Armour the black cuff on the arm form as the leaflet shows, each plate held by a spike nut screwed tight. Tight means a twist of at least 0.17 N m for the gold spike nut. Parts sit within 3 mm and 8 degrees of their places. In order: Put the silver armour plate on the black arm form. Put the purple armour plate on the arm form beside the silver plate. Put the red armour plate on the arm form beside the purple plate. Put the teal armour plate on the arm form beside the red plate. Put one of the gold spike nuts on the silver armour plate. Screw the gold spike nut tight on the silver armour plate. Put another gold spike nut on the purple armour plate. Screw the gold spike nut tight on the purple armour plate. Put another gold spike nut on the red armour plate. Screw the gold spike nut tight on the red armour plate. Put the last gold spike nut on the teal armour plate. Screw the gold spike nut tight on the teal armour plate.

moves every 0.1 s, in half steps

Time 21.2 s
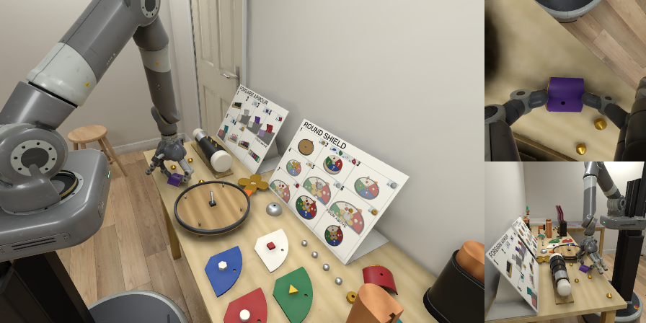C532 R433655470498600501411498546049t500462661i530616664m500535664r470619661e439498424

R500496500
R500494500
R500490500
R500484500
R501478498
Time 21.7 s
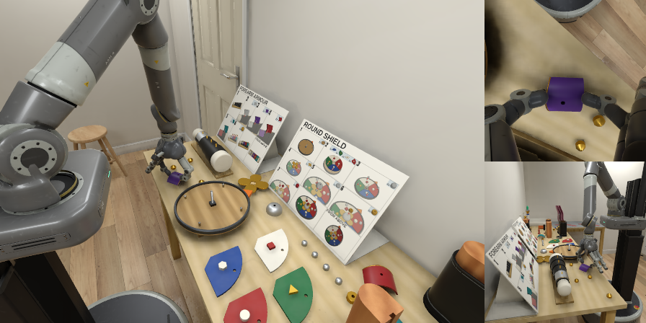C532 R433653471498600501411498546049t500462662i530616664m500535664r470619661e439497422

R501462498
R502442501500502500500
R504418506498514499500
R508402517497530501500
R514412528499552502500
